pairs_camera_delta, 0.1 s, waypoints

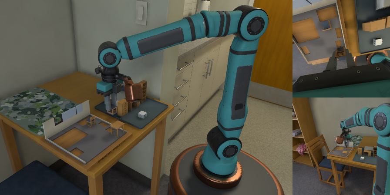R -148 35 990, -4 87 48, 56 -38 74, 25. Camera 1395, 5 -88 -48

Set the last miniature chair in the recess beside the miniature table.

position x=-13 y=+65 z=+23 rotation rx=-0.3 ry=+0.1 rz=+0.8 grip=-25
